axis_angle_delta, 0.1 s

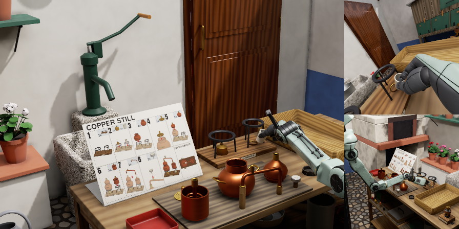R 699 453 932, 40 73 -55, 88 -47 3, 0, tips 20 48 149, 23 65 150, 8 54 76, -14 51 67. Base. Camera -1153 192 1706, 88 32 -34, 33 -94 -3

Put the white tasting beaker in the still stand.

position: 0.0 0.0 0.0; rotation: -0.83 -0.52 -0.21 0.1; thumb: 0.3 0.9 -0.3; index: 0.0 -0.8 -0.3; middle: 0.0 -0.1 0.1; ring: 0.0 -0.1 0.1
base: 0.0 0.0 0.0
